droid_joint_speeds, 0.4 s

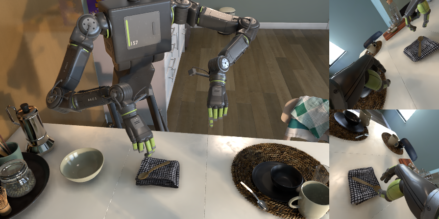R joints 31 38 -37 111 30 -79 34, 501 -189 137, 1 0 -100, 99 16 1, 26, tips 15 26 124, 24 67 125, 6 67 125, -10 40 66, -21 39 59. L joints 75 46 -94 109 -138 41 -133, 511 87 165, 15 -11 -98, -80 58 -18, 13, tips 15 -27 125, 15 -67 126, 6 -43 75, -10 -41 66, -21 -39 60. Torso joints 447. Camera 1182 -425 814, -74 35 -58, 45 89 -4

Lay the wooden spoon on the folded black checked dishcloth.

[0.04, 0.15, 0.13, 0.16, 0.20, -0.13, -0.02, 0.73, 0.000, 0.000, 0.000, 0.000, 0.000, 0.000, 0.000, 0.000, 0.000, 0.000, 0.000, 0.000, 0.000, 0.000, 0.000, 0.00, 0.00, 0.00, 0.00, 0.00, 0.00, 0.00, 0.86, 0.000, 0.000, 0.000, 0.000, 0.000, 0.000, 0.000, 0.000, 0.000, 0.000, 0.000, 0.000, 0.000, 0.000, 0.000, 0.000]
